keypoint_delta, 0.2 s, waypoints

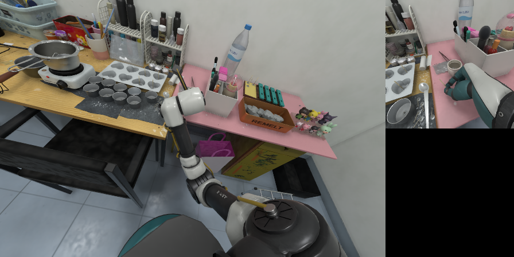R 31 388 467, -44 77 46, 70 -2 72, 0, tips 15 40 125, 17 53 126, 6 44 70, -10 41 62, -21 39 57. Base. Head -38 36. Camera 430, 17 78 61, 98 -21 0

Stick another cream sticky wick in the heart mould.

R510506500491489508493492505t500504499i501496499m500500500r500500500l501500500 B500499500
